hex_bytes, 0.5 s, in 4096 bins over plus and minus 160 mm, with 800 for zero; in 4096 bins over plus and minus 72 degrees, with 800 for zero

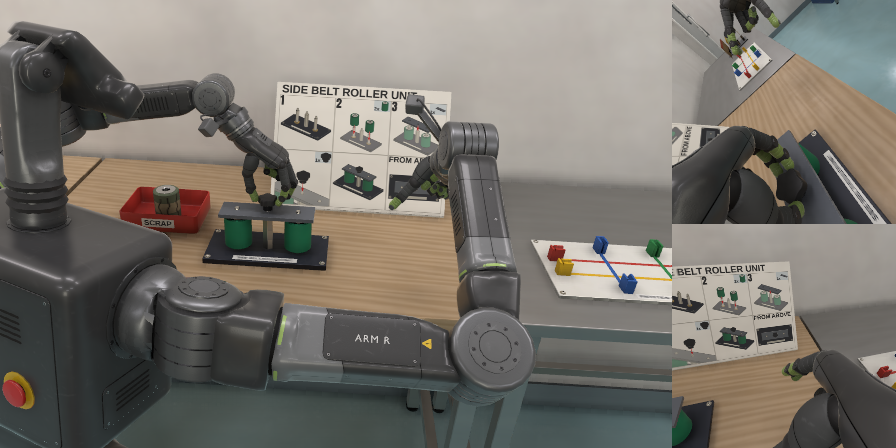R 154 440 903, -48 82 31, 55 0 84, 96, tips 15 -10 124, 23 102 126, 7 104 125, -10 41 66, -21 39 60. L -111 514 1006, -1 100 1, -99 -1 11, 35, tips 16 -22 124, 25 -71 125, 6 -72 125, -10 -43 56, -22 -42 51. Base. Camera 643, 2 49 87, 100 -5 0

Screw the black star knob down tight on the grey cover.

7FB8017FF8008008000008008008008008008008008008008008008008008008008097F98077FE81226DA31800800800800800800800800800802803812800800800800800800
